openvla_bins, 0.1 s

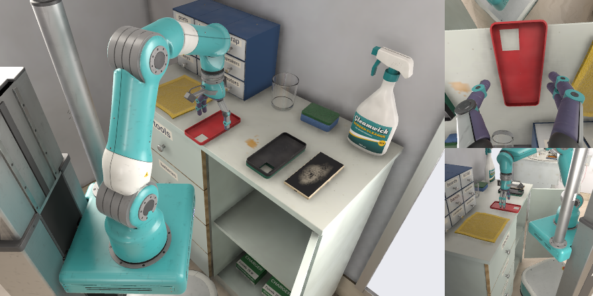R -25 -87 973, 1 75 66, -69 -48 54, 90, tips 0 -53 123, 10 51 124, -10 51 124. Camera 1478, -1 -75 -66

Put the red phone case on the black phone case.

128 129 129 128 128 128 217 128 128 128 128 128 128 128 128 128
